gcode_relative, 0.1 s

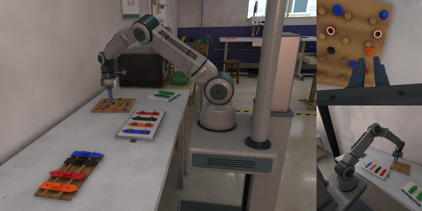R 625 -223 74, 0 0 -100, -36 93 0, 14. Base. Camera 127 945 499, 18 -92 -36, -98 -18 -3

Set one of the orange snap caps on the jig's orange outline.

G91 G1 X0.0 Y0.0 Z-4.1
